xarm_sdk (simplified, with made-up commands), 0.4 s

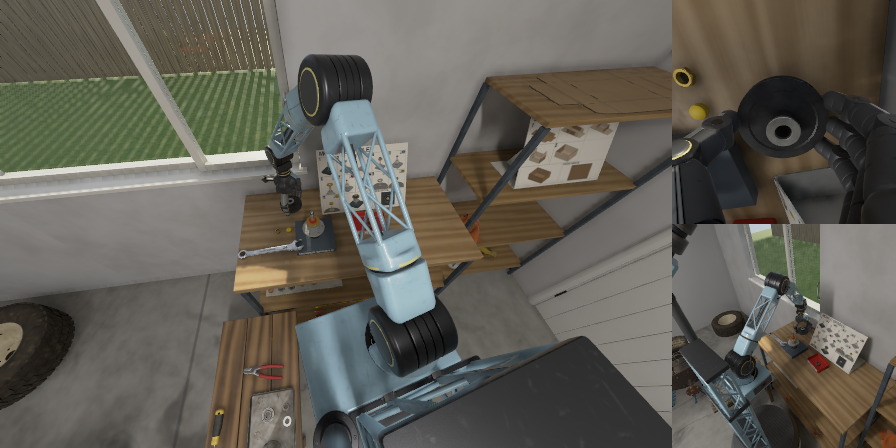R 769 145 63, 1 0 -100, 90 -44 1, 95, tips 0 -61 176, 30 50 178, 0 57 178, -30 49 178. Camera 11 179 854, 57 -20 -80, -33 -94 0
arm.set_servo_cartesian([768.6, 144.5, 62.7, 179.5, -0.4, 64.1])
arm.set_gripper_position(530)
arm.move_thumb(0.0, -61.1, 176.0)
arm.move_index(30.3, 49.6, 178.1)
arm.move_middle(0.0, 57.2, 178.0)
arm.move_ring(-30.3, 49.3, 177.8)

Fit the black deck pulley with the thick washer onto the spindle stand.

arm.set_servo_cartesian([722.8, 130.1, 149.3, 179.7, -0.1, 64.0])
arm.set_gripper_position(447)
arm.move_thumb(0.0, -34.4, 174.1)
arm.move_index(30.3, 33.4, 176.3)
arm.move_middle(0.0, 41.9, 177.2)
arm.move_ring(-30.3, 33.3, 176.1)
